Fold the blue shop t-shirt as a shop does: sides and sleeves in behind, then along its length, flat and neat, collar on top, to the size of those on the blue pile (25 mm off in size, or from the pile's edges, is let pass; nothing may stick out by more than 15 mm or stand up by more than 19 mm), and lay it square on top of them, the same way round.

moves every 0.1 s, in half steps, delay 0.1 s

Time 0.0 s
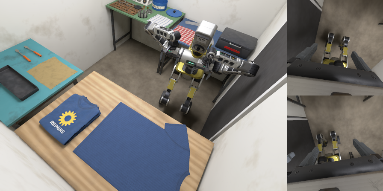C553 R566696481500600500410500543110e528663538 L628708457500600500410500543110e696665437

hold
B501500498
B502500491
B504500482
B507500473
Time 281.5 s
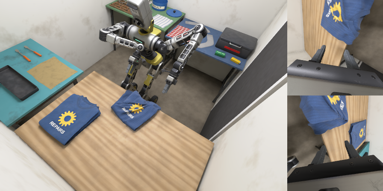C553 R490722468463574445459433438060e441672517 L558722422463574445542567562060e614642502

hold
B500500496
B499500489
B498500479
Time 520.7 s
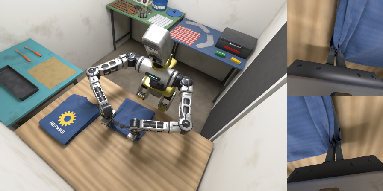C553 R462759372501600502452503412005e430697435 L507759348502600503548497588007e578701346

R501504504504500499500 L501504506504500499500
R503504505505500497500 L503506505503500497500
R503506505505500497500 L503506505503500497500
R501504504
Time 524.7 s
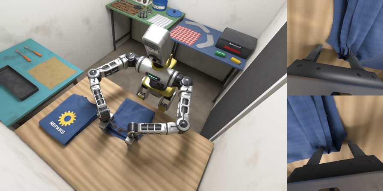C553 R459761366501600502452502412080e433698432 L504762342501600502548497588080e575703347

R496502493500500500507 L496504491498500500507
R496504493 L494504491
R496504493 L494504493
R497502495 L496502493
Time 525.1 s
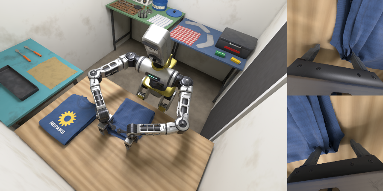C553 R458761364501600502452502412094e434699431 L503762341501600502548497588094e574703347

hold
hold
hold
R500498500 L500498498
R500494500 L500494498
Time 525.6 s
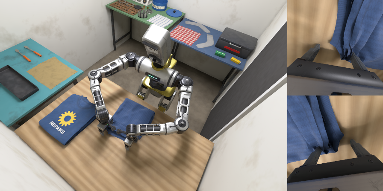C553 R458761363501600502452502412094e434699430 L502762340501600502548497588094e573703347

R498492499 L500492498
R498494499 L500492498
R500496500502500500500
hold
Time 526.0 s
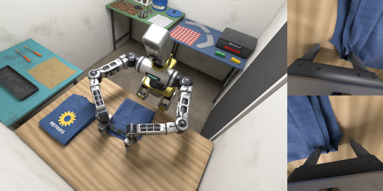C553 R457760363501600502452502412094e434698430 L502760340501600502548498588094e573702347

hold
hold
hold
R500486500498500500500 L502486500498500500500
R500470500496500501500 L502470500496498501500
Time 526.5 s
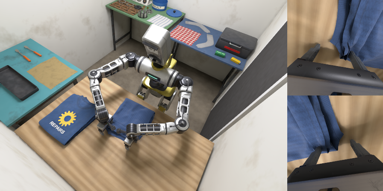C553 R458760363501600503452503412094e434698430 L502760340501600502548498588094e573702347

R500462500496500501500 L500462500
R500464500497500503500 L499464502499500502500
R503464503495500503500 L503466503495500503500
R506464507491500504500 L506464507491500506500
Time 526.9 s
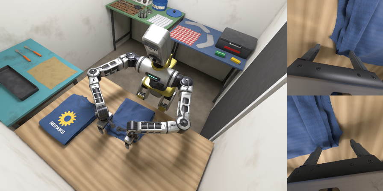C553 R458752363499600499453499412094e432694432 L502752340500600499547501588094e575698346

R507466511489500507500 L506464509489500507500
R507466511489500507500 L507466511489500507500
R506464509489500507500 L507466511489500505500
R506466509491500504500 L506468509491500504500
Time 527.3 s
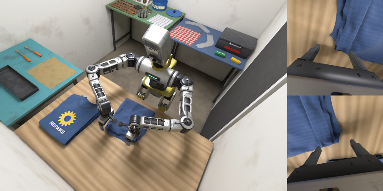C553 R459745365496600492453491412094e430692435 L504745342495600492547509588094e578696345

R503480505495500503500 L503480505495500503500
Re500490500 L502494501
hold
R500500500
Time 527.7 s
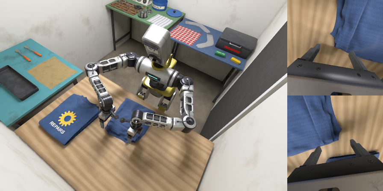C553 R460740366493599487453486413094e429688437 L505741343493599487547515587094e580693345

hold
hold
R499512496503500497495 L497510495503500497495
R498524492507498494489 L494522491507498496489
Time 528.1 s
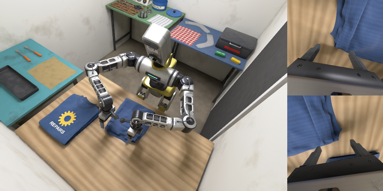C553 R460740367493599488453486413093e429689436 L505741343493599488547514587092e579693345

R498532490509498494500 L495530489509498496500
R498530490507498496495 L495528489507498496495
R496528493507498496500 L495528489507498496500
R496528493509498496494 L493528489507500496494
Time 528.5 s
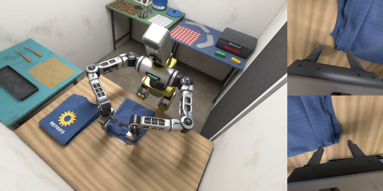C553 R459746365497600493454492412078e431692434 L504746341496600493546508589078e578696346

R496528491509498496500 L495528487509498496500
R498530490507498496500 L495528489509498496500
R499528494505500497500 L497526495505500497500
R500526500503500497500 L500524498503500497500
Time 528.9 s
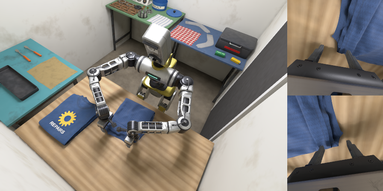C553 R459752363500600500455500411072e433695431 L502752338500600500545500589072e574699346

R500524502503500497500 L500524500503500497500
R500524500504500499500 L500524500504500499500
R500516500 L503516503502500500500
R500508502502500500500 L506508507
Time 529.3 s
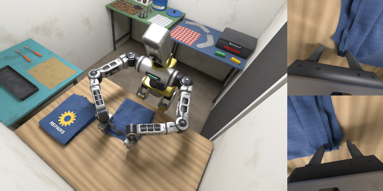C553 R459758363502600503455503411072e435698429 L502758338501600503545497589072e573702347

R500504502 L505504511
R500504502 L504504509502500500500
R502504501 L504504509
R500504502501500498500 L504504509
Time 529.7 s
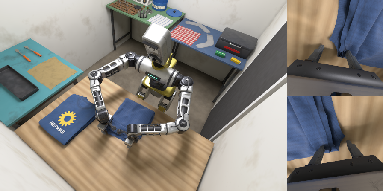C553 R459759363502600504455504411072e435699429 L503759340502600504545496589072e574703347

R500504502 L505504511
R500504502 L504504509501500498500
L503502505
hold
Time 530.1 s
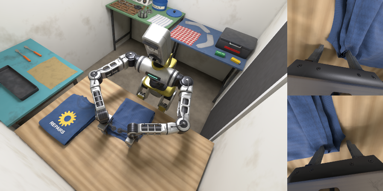C553 R459760364503600505455505411072e435699429 L504760342502600504545495589072e575703347

hold
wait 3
R500504500 L500504500
R500508500502500501500 L502510501
R500508500 L502514501502498500500
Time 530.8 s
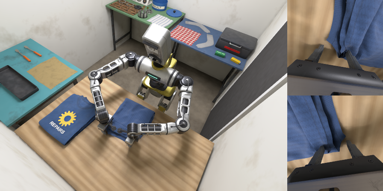C553 R459761364503600504455505411072e435699429 L504760342503600505545495589072e575703347

R502506500502500500500 L500512502
R500506500502500500500 L500506500502500500500
L500504500
hold
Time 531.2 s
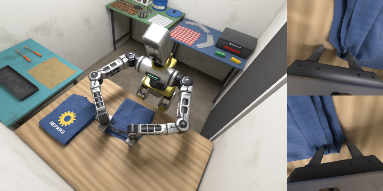C553 R459762364503600506455507411072e436700429 L505762342503600506544493589072e575704347

R500502500
R500504500 L500504500
hold
hold
